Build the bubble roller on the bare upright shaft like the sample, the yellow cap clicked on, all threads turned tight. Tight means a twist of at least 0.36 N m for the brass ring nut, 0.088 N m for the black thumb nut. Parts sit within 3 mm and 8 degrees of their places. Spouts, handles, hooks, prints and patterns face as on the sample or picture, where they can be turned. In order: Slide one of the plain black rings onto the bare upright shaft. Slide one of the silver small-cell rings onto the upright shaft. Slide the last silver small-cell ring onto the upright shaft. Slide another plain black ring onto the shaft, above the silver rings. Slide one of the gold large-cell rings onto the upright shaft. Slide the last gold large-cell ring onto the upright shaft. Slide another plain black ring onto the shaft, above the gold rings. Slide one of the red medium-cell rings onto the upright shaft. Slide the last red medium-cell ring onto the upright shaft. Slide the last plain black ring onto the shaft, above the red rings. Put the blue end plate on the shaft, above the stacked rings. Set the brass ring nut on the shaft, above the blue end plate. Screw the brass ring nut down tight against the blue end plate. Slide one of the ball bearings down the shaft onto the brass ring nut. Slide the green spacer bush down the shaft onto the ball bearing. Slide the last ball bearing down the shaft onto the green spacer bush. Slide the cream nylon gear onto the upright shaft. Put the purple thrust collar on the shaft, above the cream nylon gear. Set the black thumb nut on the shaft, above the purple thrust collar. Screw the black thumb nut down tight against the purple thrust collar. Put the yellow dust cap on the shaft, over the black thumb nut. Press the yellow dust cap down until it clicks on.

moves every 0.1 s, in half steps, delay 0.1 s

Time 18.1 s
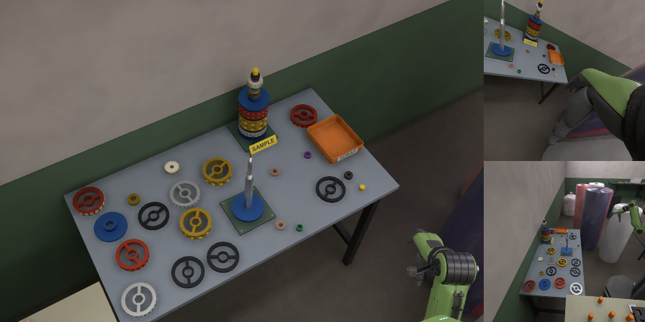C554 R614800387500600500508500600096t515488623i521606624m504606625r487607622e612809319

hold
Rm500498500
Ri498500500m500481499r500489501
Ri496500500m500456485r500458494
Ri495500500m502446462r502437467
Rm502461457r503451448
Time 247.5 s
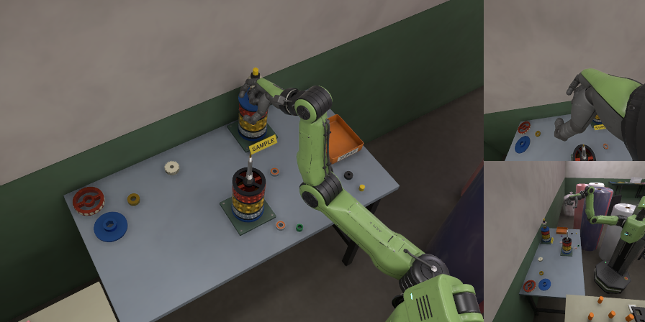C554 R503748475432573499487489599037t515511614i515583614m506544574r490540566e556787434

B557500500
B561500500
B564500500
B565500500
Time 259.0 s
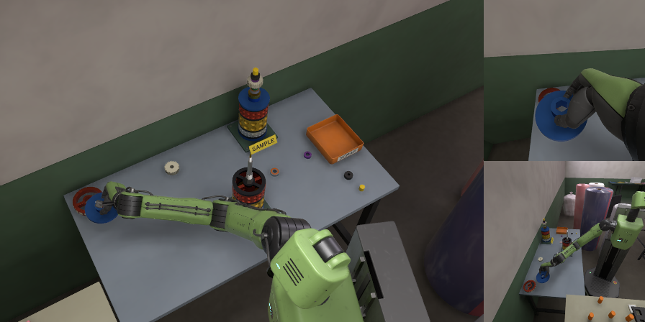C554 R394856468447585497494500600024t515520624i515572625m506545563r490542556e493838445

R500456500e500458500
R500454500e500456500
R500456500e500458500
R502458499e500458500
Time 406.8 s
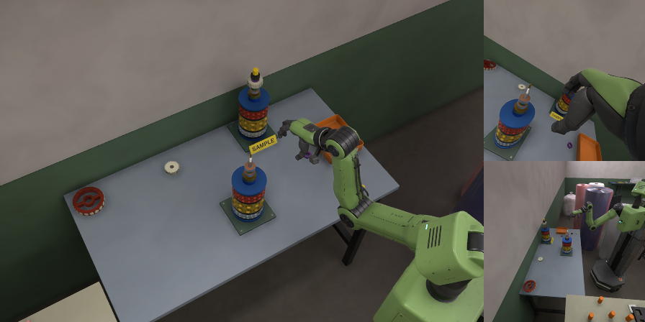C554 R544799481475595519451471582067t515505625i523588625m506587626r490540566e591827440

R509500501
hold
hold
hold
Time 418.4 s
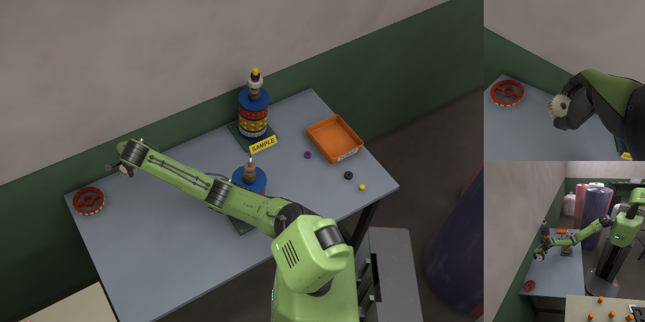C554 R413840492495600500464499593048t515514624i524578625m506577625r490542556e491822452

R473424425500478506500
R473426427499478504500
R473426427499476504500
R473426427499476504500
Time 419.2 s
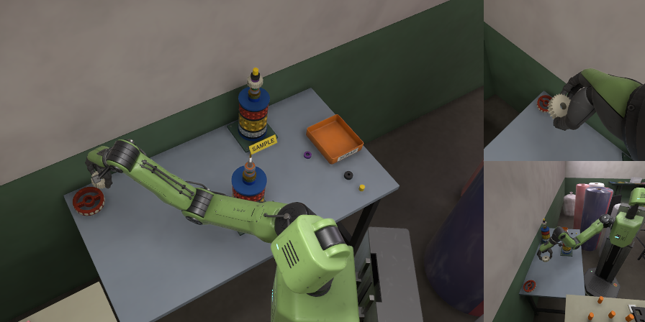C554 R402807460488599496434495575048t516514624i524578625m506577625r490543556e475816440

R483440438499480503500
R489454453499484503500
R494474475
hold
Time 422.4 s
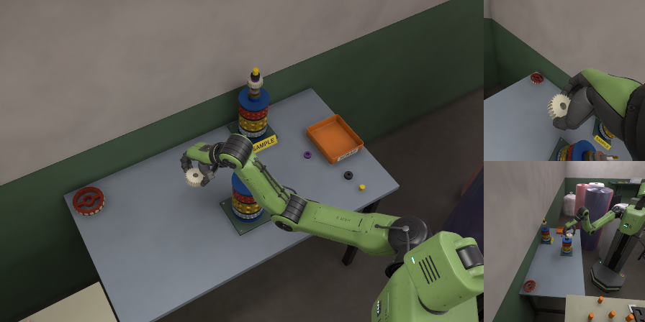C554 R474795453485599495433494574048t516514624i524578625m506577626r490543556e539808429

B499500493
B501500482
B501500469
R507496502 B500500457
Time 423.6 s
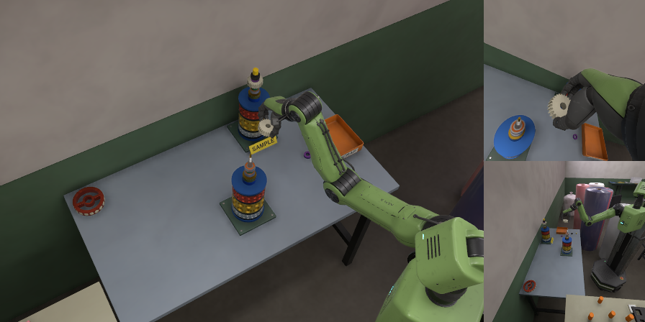C554 R531795500485599501468494594048t516514624i524578625m506577626r490543556e581808452

B500500437
B500500446
B500500455
R497500499 B500500466
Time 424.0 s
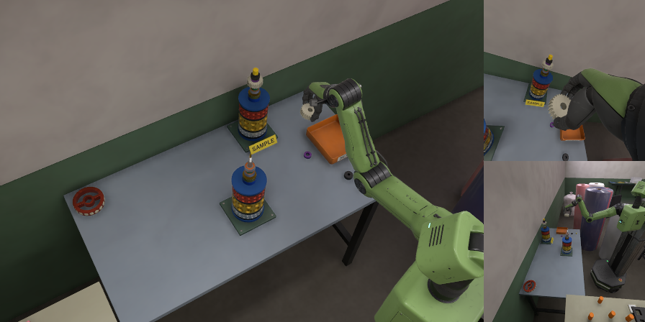C554 R563795514485599504487494599048t515514624i524577625m506577626r490543556e603808457

R497500499 B500500478
B500500491
R497498499
hold
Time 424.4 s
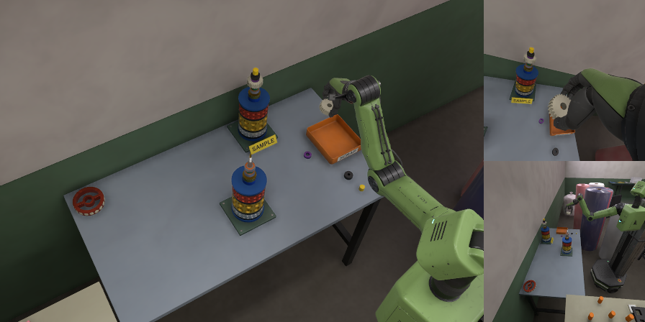C554 R575795517485599505494494600048t515514624i524577625m506577626r490543556e612808457

hold
hold
hold
R477500489499490498500
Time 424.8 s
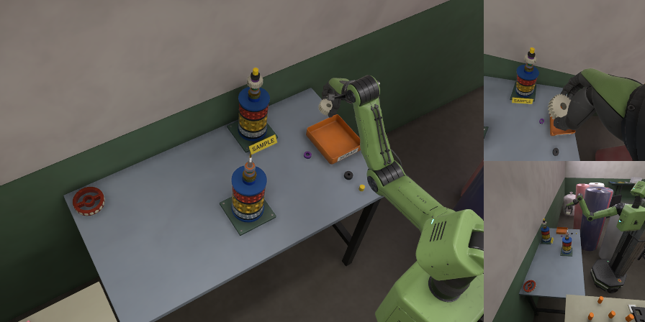C554 R575795517485599505494494600048t515514624i524577625m506577626r490543556e611808457

R450502477499480496500
R428504467501472496500t503523496
R415506461500466494500
R411508456500464494500
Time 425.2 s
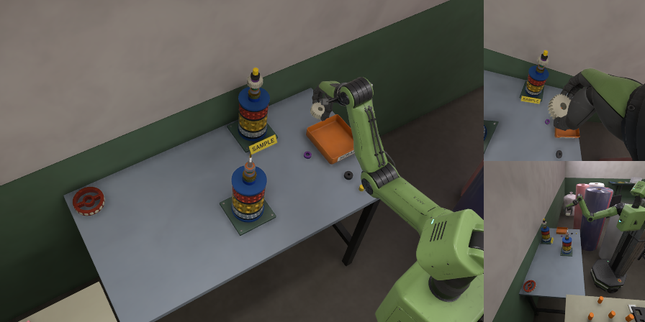C554 R565796513487599503480495598048t515514624i524577625m506577626r490543556e605808455

R409506455500462494500
R409506455500462494500
R408506453501464496500
R406508451501464496500
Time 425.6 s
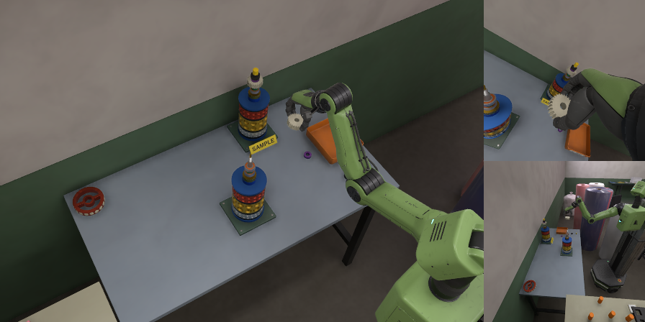C554 R546797503492600499453497588048t516514624i524577625m506577626r490543556e593807448

R406508451501464496500
R407512449503464495500
R411516448503464495500
R424518456503470495500
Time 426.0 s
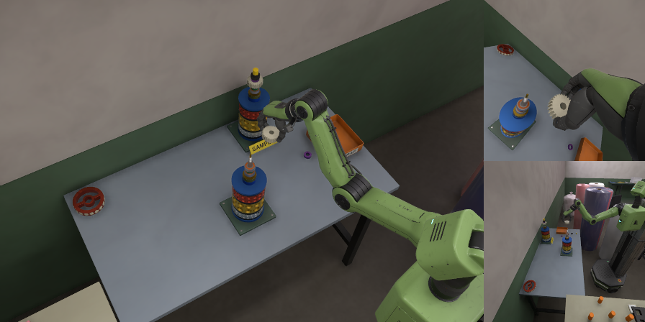C554 R526800493496600498431499572048t516514624i524577625m506577626r490543556e582803441

R444518466503478497500
R470512480502488499500
R491504492
hold
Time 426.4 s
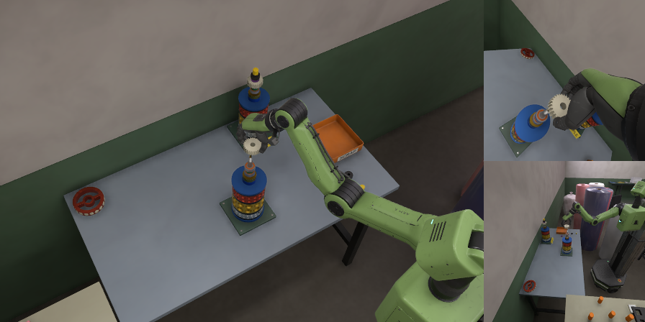C554 R514803486500600500419500559048t516514624i524578625m506577626r490543556e576801436

hold
hold
hold
R494506489500496500500
R489512480500492500500
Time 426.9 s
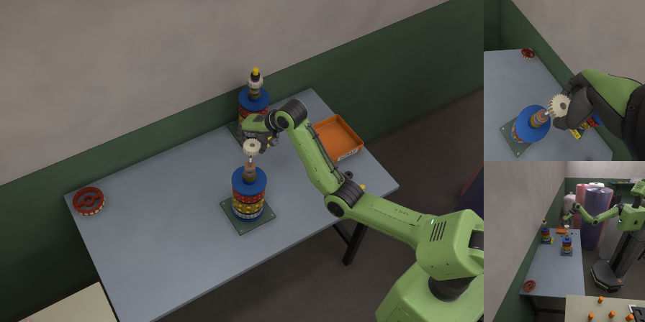C554 R514803485499600500419499559048t516514624i524577625m506577626r490543556e576801435

R492522484500494500500
R497530492502496499500
R499536498502496499500t500523496m500489497
R500532500
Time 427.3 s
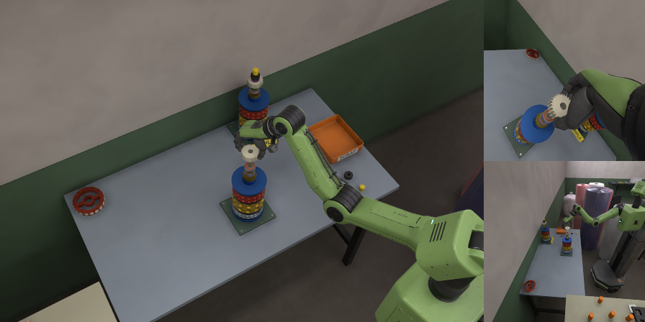C554 R512808482500600500417499555048t516514624i524577625m506577626r490543556e576805433

R500528500500498500500
R499522498
R500520500500498500500
R500518500
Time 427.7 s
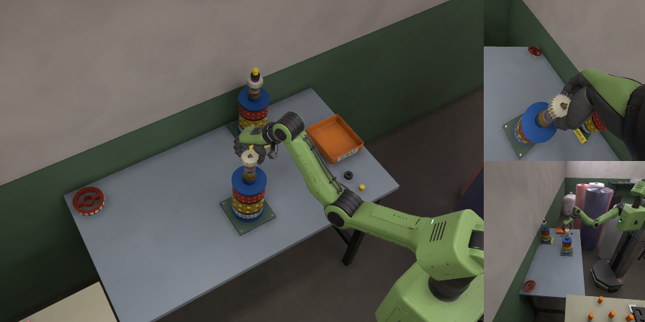C554 R512814482500600501416499554048t515514624i524577625m506577626r490543556e577810431

R500520500500498500500
R500526500
R500524500502498499500
R500518500t503523496i499489499
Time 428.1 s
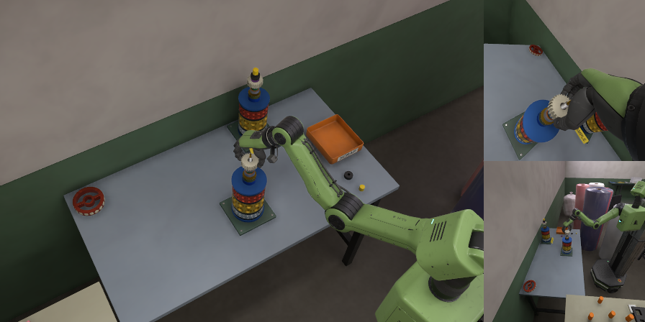C554 R512819482500600501415499553048t514514624i524577625m506577625r490543556e578812430

hold
R500504500
hold
hold
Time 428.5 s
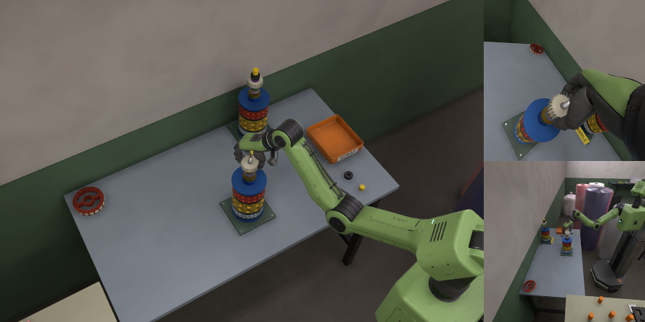C554 R512821482500600502415499553048t515514624i524577626m506577625r490543556e578814430

hold
Rt502521496i499490498m500490497
Rt501509499i499495499m500495499
Rt500499500i500501500m500501500
Rt500498500i500502500m500502500
Rt500498500i500503500m500503500
Rt500497500i500504500m500504500
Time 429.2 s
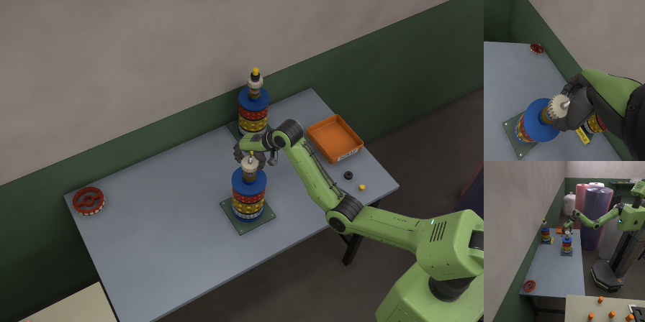C554 R513822482500600502415499553052t515511624i524579625m506579626r490543556e578814430

Rt500492500i500508500m500509500r500499503
Rt500494500i500507500r500498506
Rt500497500r500497507
Rr500499505
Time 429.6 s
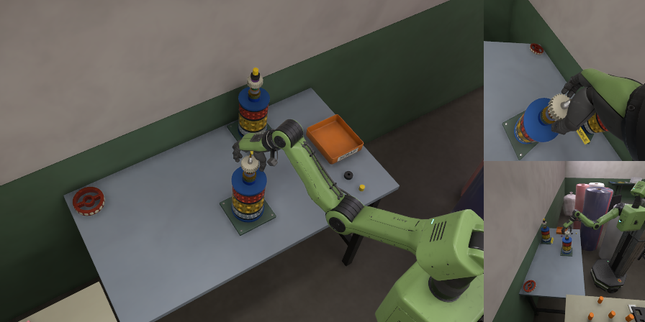C554 R512822482500600502415499553067t515505624i524587625m507587626r490541560e578814430

Rr500500504
R499488498
R501470497r500500502
R501456497
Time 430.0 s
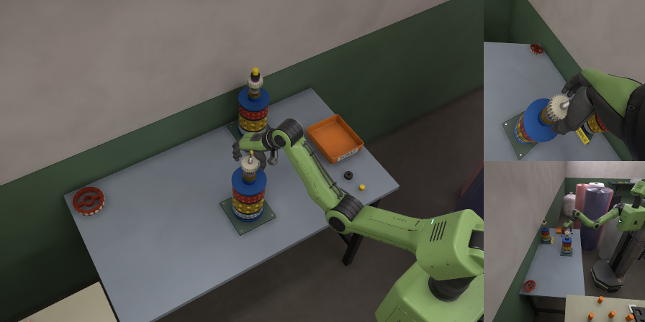C554 R512820482500600502415499553068t515505624i524588625m507588625r490541565e578813430

R501446497500502500500
R501436497
R504428499500502500500t500502500i500498500m500498500
R516446518498510501500t500510500i500490500m500490500
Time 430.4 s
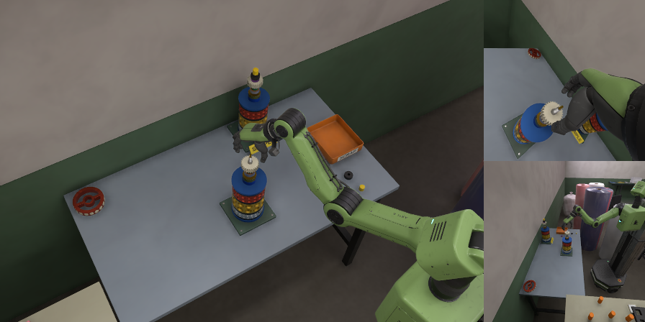C554 R513807482500600502415499553068t515505624i524588625m507588625r490541566e576807432

R536480545497520499500t500512500i500488500m500488500
R541528560496522499500t500501500i500499500m500499500
R535566560496522499500t500507500i500497500m500497499r500500499
R527576548496518499500t500503500i500496500m500496500r500499500
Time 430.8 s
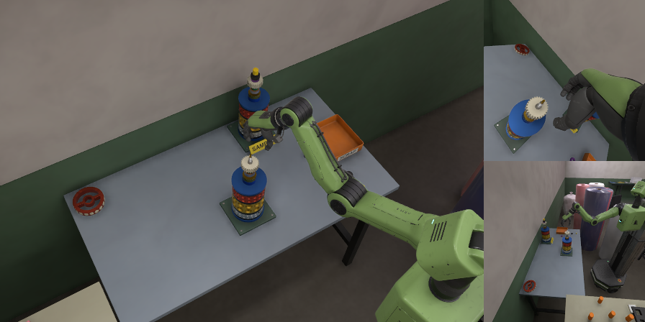C554 R520807491500600499424501565052t515513624i524580626m507580626r490541566e579803438

R522560535497514499500i500495500
R516536522t500504500m500498500
Rt499500500
R501502502t500501500r500501500
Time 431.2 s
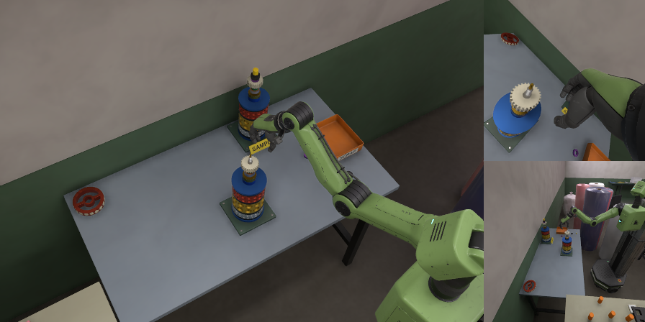C554 R524818498501600498429502571041t515519625i524575626m506575625r490540566e584809440

hold
hold
R500506500
R500518500e500520500
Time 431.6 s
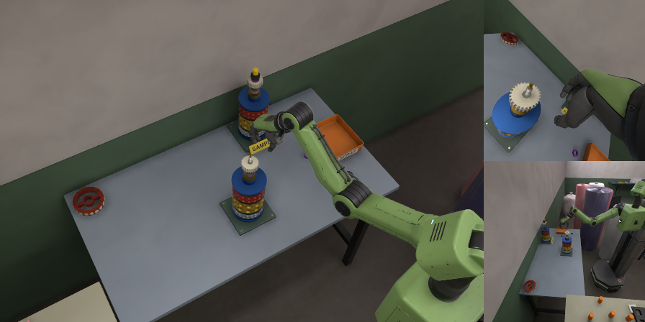C554 R524818498501600498429502571041t515519624i524575626m506575625r490541566e584809440

R500534500e500538500
R500548500e500548500
R500552500e501550497
R500550500e501548497
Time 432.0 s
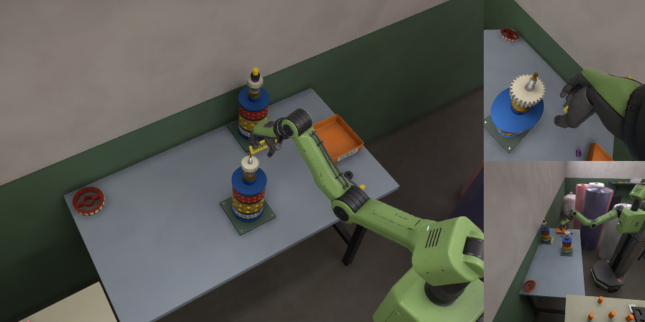C554 R524827498501600498429502571041t515519624i524575626m506575625r490541566e584816440

R500542500e500544500
R500540500e500542500
R500532500e499538503
R500518500e501524502
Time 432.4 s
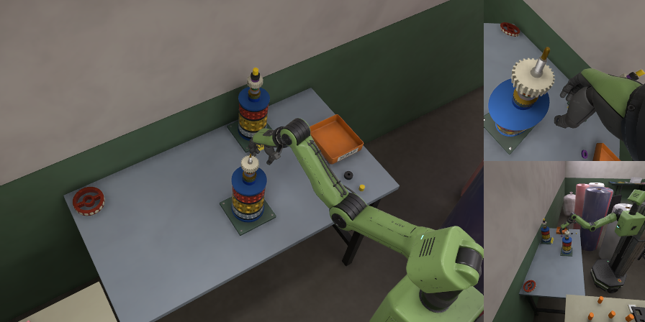C554 R524837498501600498429502571041t515519624i524575626m506575625r490541566e584826439

hold
hold
hold
hold
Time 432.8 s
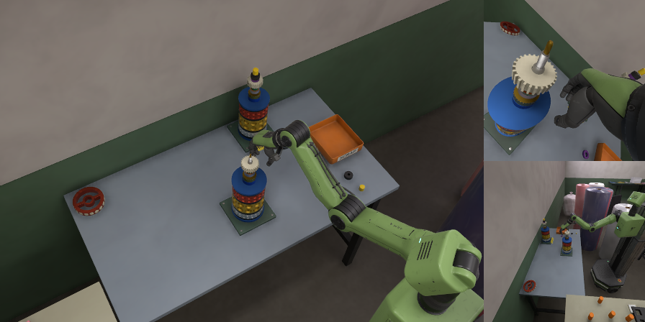C554 R524838498501600498429502571041t515519624i524575626m506575625r490541566e584829440

R503504501500502500500
R519512513500506500500
R536524526499510498500
R553538539499516498500
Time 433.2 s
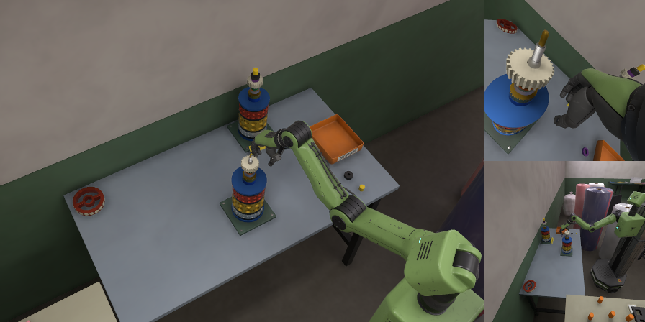C554 R527840500501600498431502573041t515519624i524575626m506575625r490541566e585830440

R567548547501520497500
R572554550501522497500
R571556548501522496500
R572558545501520496500
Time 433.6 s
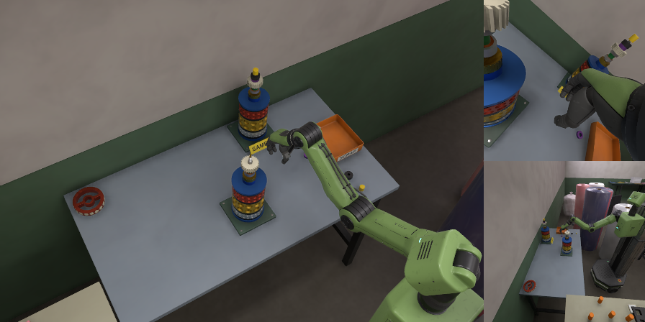C554 R541850510502600498443503582041t515519624i524575626m506575625r490541566e594837443

R572556545503520497500
R572556545503522497500
R574556545501522497500
R574558545501522497500
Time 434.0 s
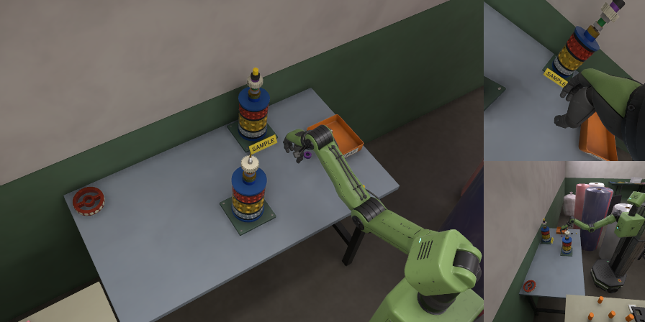C554 R556863520505600498457504590041t515519624i524575626m506575625r490541566e604843445

R573556543503520497500
R573558543501520497500
R569556542502522499500
R551550538501518502500
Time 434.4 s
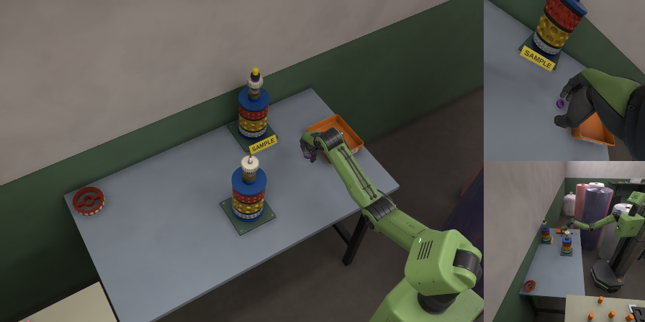C554 R572876529506600498472503596041t515519624i524575626m506575625r490541566e614846447

R530540528501514504500
R514522516501508504500
hold
hold
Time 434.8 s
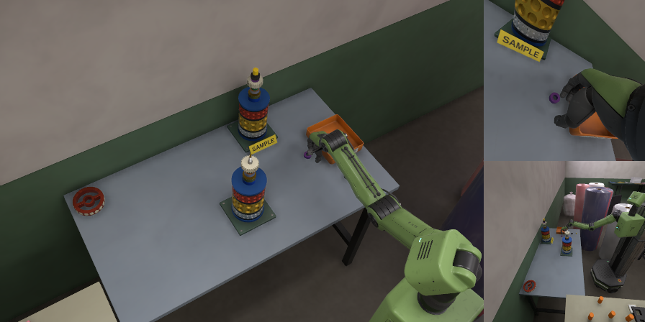C554 R578883534504600498481503598041t515519624i524575626m506575625r490541566e618846449

hold
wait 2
R489502518501500502500
R480508534501498504500
R476518535502498506500
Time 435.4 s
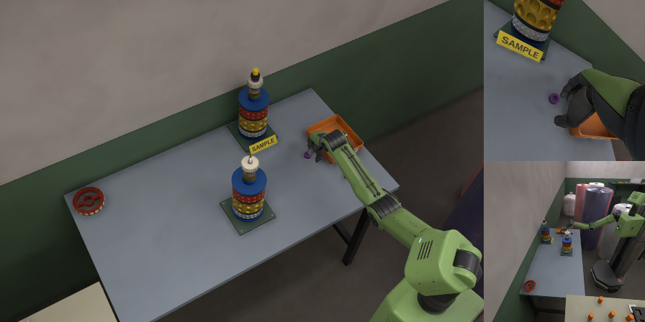C554 R577883536503600498481502598041t515519624i524575626m506575625r490541566e617844450

R482530527502498506500
R491532516503498503500
R497530505503498501500
R501526502
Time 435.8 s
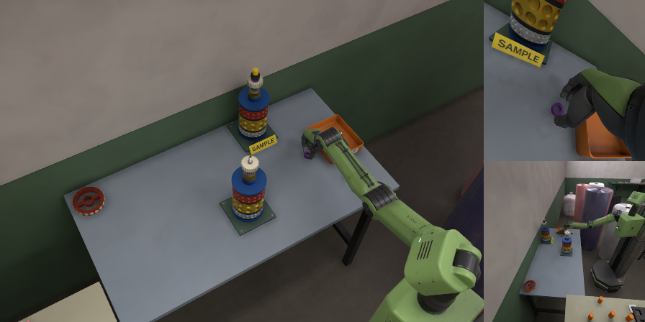C554 R573889542500600500479500598041t515519624i524575626m506575625r490541566e613837453

R500522500
hold
R500504500500500500500
R500502500
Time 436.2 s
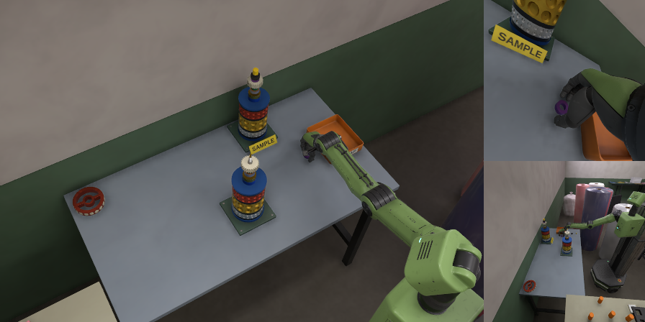C554 R573893542499600500479500598041t515519624i524575626m506575625r490541566e612837453

hold
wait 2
Rt500509500i500491500m500492500
Rt500512500i500488500m500488500
Rt500512500i500487500m500488500
